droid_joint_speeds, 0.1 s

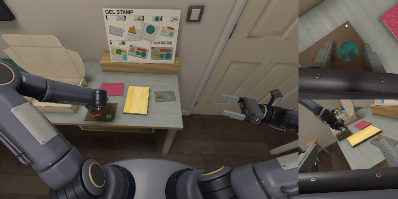R joints 66 26 20 105 47 90 58, 373 -298 210, 29 95 -7, 90 -30 -32, 110. L joints 27 36 24 122 74 -53 128, 456 331 30, 37 43 -82, 76 -65 0, 52. Torso joints 478. Base. Camera 45 3 682, 58 3 -81, 5 -100 0

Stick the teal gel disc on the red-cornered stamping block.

[0.00, 0.00, 0.00, 0.00, 0.00, 0.00, 0.00, 0.00, 0.02, 0.05, -0.01, 0.00, -0.05, 0.02, 0.06, 0.53, 0.000, 0.000, 0.000, 0.00]
